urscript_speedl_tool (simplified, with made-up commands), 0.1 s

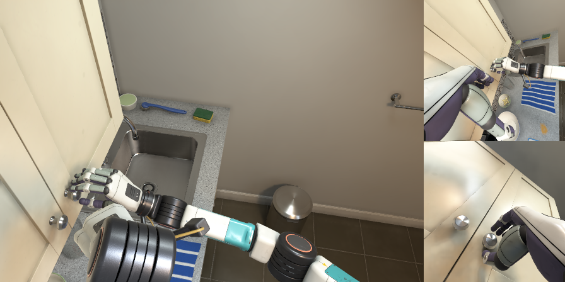R -282 691 440, -99 10 4, -10 -99 2, 44, tips 15 18 122, 21 77 123, 4 77 123, -12 78 120, -27 79 107. L -118 529 235, 0 100 0, 59 0 -81, 93, tips 15 10 122, 21 -103 119, 4 -105 123, -13 -106 119, -28 -101 98. Camera 2221, 2 75 66, 100 -3 0

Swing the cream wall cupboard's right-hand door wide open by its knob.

right: speedl(in_tool([-0.001, -0.001, 0.032, 0.00, 0.00, 0.00]), a=5)
right: rq_move(165)
right: set_thumb([0.000, 0.030, 0.000])
right: set_index([0.000, -0.030, 0.000])
right: set_middle([0.000, -0.030, 0.000])
right: set_ring([0.000, -0.031, 0.000])
right: set_little([0.000, -0.030, 0.000])
left: speedl(in_tool([0.000, 0.000, 0.000, 0.00, 0.00, 0.00]), a=5)
left: rq_move(0)
left: set_thumb([0.000, 0.000, 0.000])
left: set_index([0.000, 0.000, 0.000])
left: set_middle([0.000, 0.000, 0.000])
left: set_ring([0.000, 0.000, 0.000])
left: set_little([0.000, 0.000, 0.000])
